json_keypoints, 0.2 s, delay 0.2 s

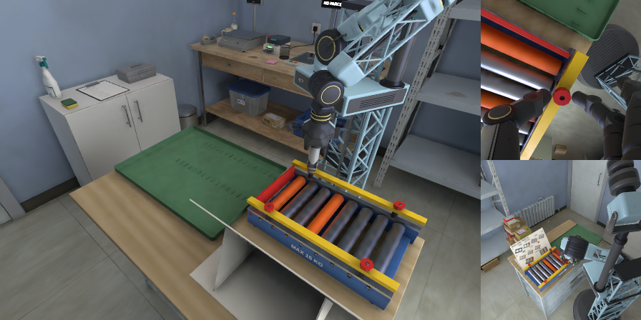R 345 322 133, -5 -4 -100, -63 -77 6, 32, tips 0 -28 176, 30 95 176, 0 28 178, -30 94 176. Base. Camera 860 931 715, -30 -74 -60, -93 38 0
{"arm": {"points": [351.7, 326.1, 253.0, 362.0, 342.0, 131.6, 328.8, 301.7, 134.8], "thumb": [0.0, -27.6, 175.9], "index": [30.3, 94.7, 176.3], "middle": [0.0, 27.9, 177.8], "ring": [-30.3, 94.5, 176.3]}, "base": [0.0, 0.0, 0.000]}

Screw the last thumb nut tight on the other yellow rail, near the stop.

{"arm": {"points": [345.2, 327.2, 255.6, 351.4, 346.4, 134.4, 336.1, 295.6, 137.2], "thumb": [0.0, -29.6, 175.9], "index": [30.3, 120.5, 161.2], "middle": [0.0, 26.9, 177.8], "ring": [-30.3, 121.1, 160.3]}, "base": [-0.1, 0.2, 0.000]}
